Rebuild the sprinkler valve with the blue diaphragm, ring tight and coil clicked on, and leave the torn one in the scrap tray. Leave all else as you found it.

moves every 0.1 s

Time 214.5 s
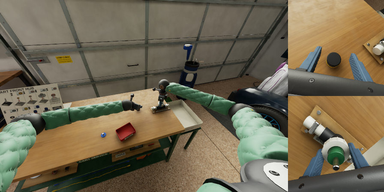C539 R540658419500600500524500597054e641604342 L486661417535566567589500454064e361598314 E486538

R498499499500445500500
R498499499500445500500
R498499499500445500500
R498499499500445500500
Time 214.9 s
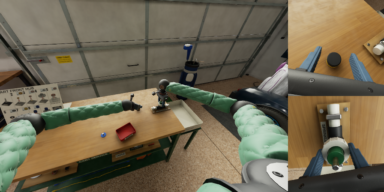C539 R540658419500600500447500585054e642600343 L486661417535566567589500454064e361598314 E486538

R498499499500446499500
R498499498500445499500
R498499498500445499500
R498499498500445499500
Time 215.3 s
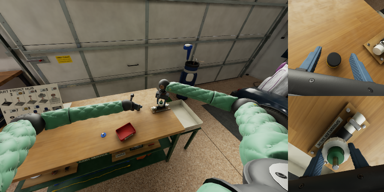C539 R540658419500600500402500521054e642596344 L486661416535566567589500454064e361598314 E486538

R498499498500445499500
R499499498500446499500
R499499498500448499512
R499499498500465499500
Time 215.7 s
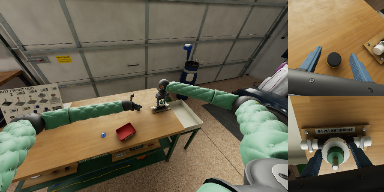C539 R540658418500600500414500449066e643593345 L486661416535566567589500454064e362598314 E486538

hold
R499498499500498500500
R499498499500502500500
R500498499500521500500
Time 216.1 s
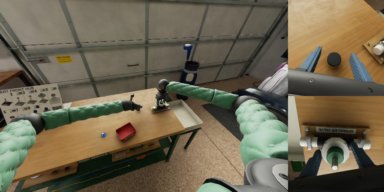C539 R540658418500600500415500448066e643592345 L486661416535566567589500454064e362598314 E486538

R500498499501543500500
R499498499501555500500
R499498499500557500500
R499498498500557500500
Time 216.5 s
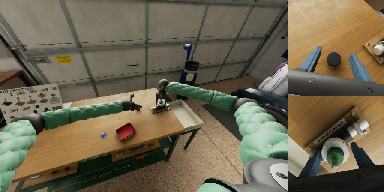C539 R540658419500600500403500523066e642595344 L486661416535566567589500454064e362598314 E486538

R500498499500557500500
R500498499500558500500
R500499499500557500500
R499498499500557500500
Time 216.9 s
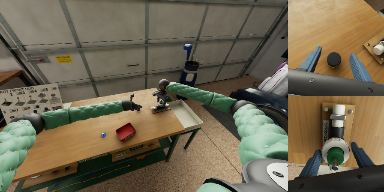C539 R540658419500600500452500588066e642599343 L486661416535566567589500454064e362598314 E486538

R499498499500558500500
R499498499500557499500
R499499498500556499500
R499499498501557500500
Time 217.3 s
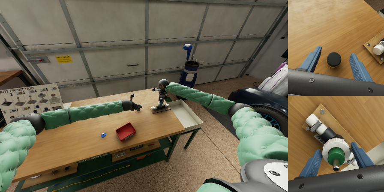C539 R540658418500600500533500594066e641604342 L486661416535566567589500454064e362598314 E486538

R500498499501557500500
R500498499500557500500
R499498499500558500500
R499499499500558500500
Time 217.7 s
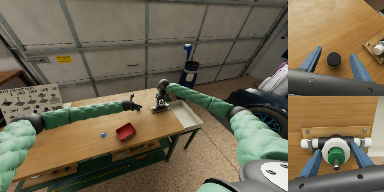C539 R540658419500600500592500539066e640609340 L486661416535566567589500454064e362598314 E486538

R499498499500557499500
R499498499500557499500
R499498499501557500500
R500499498500557500500
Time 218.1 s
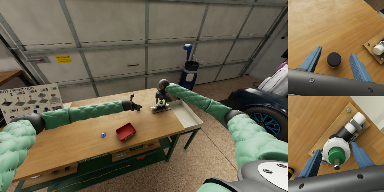C539 R540658418500600500591500457066e638614339 L486661416535566567589500454064e362598314 E486538

R500498498500558500500
R499498499500557499500
R499498499500554499500
R499499499500536500500
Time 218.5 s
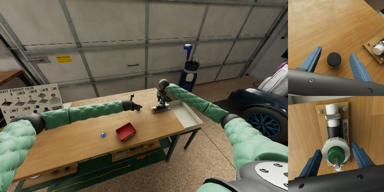C539 R540658418500600500533500406066e635621337 L486661416535566567589500454064e362598314 E486538

hold
hold
R500498499500500499478
hold
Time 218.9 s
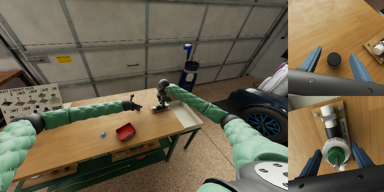C539 R540658419500600500528500404066e634622336 L486661416535566567589500454064e362598314 E486538

hold
R499499499
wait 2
R499499499501477500500
R499498499501453501500
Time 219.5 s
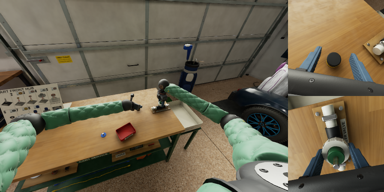C539 R540658419501600500539499408055e634621337 L486661416535566567589500454064e362598314 E486538

R499498499500443501500
R499498499500442500500
R499498499501444501500
R499498499500443501500
